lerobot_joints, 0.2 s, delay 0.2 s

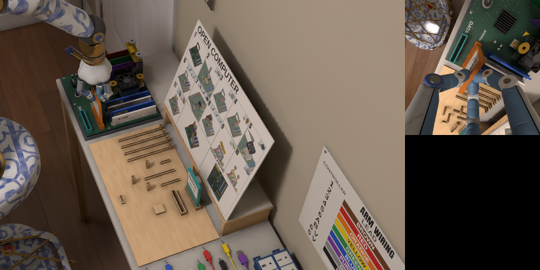R joints -28 19 -11 120 6 41 12, 427 119 119, 0 1 -100, 100 0 0, 2, tips 0 -12 146, 6 5 143, -6 5 144. Torso joints 523. Base. Camera 121 -1083 1516, 29 55 -78, 91 -40 6
{"j1.pos": -27.6, "j2.pos": 19.2, "j3.pos": -11.4, "j4.pos": 119.9, "j5.pos": 6.4, "j6.pos": 41.0, "j7.pos": 12.1, "grip.pos": 1, "thumb_x.pos": 0.0, "thumb_y.pos": -11.5, "thumb_z.pos": 145.6, "index_x.pos": 5.8, "index_y.pos": 5.0, "index_z.pos": 143.2, "middle_x.pos": -5.8, "middle_y.pos": 5.0, "middle_z.pos": 143.6, "t1.pos": 522.5, "forward.pos": 0.0, "left.pos": 0.0, "turn_left.pos": 0.0}

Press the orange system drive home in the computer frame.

{"j1.pos": -27.5, "j2.pos": 19.8, "j3.pos": -11.2, "j4.pos": 120.2, "j5.pos": 6.6, "j6.pos": 40.1, "j7.pos": 12.0, "grip.pos": 14, "thumb_x.pos": 0.0, "thumb_y.pos": 17.5, "thumb_z.pos": 124.6, "index_x.pos": -5.2, "index_y.pos": -16.0, "index_z.pos": 130.2, "middle_x.pos": 7.2, "middle_y.pos": -17.0, "middle_z.pos": 127.6, "t1.pos": 522.5, "forward.pos": 0.0, "left.pos": 0.1, "turn_left.pos": 0.0}
